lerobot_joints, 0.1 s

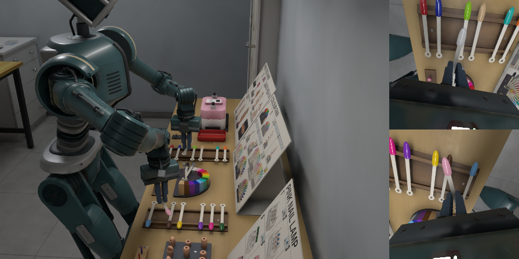R joints 87 50 -125 132 -119 65 -27, 286 -191 66, 2 -1 -100, -89 -45 -1, 8. L joints 36 42 -60 124 52 -100 149, 329 157 76, 1 0 -100, 99 -14 1, 8. Torso joints 419. Base. Camera 486 -1242 781, -8 91 -41, 100 8 -1
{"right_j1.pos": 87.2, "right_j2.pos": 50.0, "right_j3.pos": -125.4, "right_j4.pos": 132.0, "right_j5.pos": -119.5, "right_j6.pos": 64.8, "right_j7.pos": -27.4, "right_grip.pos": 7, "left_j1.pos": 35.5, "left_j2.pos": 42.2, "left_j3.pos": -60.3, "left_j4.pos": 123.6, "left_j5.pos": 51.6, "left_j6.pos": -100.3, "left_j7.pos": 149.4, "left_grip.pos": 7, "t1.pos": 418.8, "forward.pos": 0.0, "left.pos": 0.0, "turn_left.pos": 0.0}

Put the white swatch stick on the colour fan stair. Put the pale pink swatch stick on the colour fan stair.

{"right_j1.pos": 89.4, "right_j2.pos": 50.4, "right_j3.pos": -124.7, "right_j4.pos": 132.5, "right_j5.pos": -116.2, "right_j6.pos": 65.5, "right_j7.pos": -52.9, "right_grip.pos": 0, "left_j1.pos": 41.7, "left_j2.pos": 32.5, "left_j3.pos": -62.9, "left_j4.pos": 120.5, "left_j5.pos": 53.3, "left_j6.pos": -105.9, "left_j7.pos": 147.4, "left_grip.pos": 0, "t1.pos": 419.2, "forward.pos": -0.1, "left.pos": -0.2, "turn_left.pos": 0.0}
